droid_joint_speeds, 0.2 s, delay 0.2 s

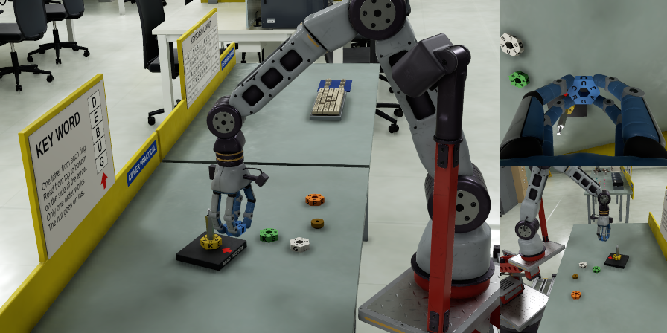R joints -33 18 114 1 49 -69, 687 257 126, -1 0 -100, -19 98 1, 25, tips 19 -20 146, 18 21 146, -18 21 146, -18 -21 146. Torso joints 388. Base. Camera -368 1360 883, 62 -69 -38, -75 -66 -5

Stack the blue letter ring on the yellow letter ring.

[0.26, 0.27, -0.58, 0.02, 0.32, -0.37, 0.92, 0.000, 0.000, 0.000, 0.000, 0.000, 0.000, 0.000, 0.000, 0.000, 0.000, 0.000, 0.000, 0.000, 0.000, 0.000, 0.00]
